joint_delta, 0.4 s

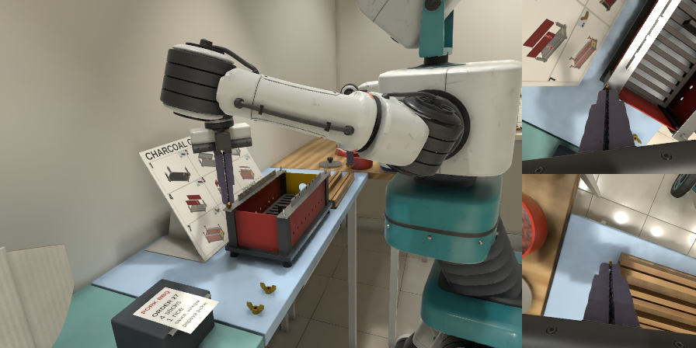R joints 115 78 -118 95 -85 85 -3, 422 -476 916, 0 0 -100, -33 94 0, 2. L joints 115 41 -107 99 108 -87 13, 462 192 1001, 0 0 -100, -67 -74 0, 2. Torso joints 347. Base. Camera -52 764 1279, 56 -78 -29, -82 -56 -8

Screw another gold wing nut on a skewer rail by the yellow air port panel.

R507417547558537533642498 L499500500500499501500498 B500500500
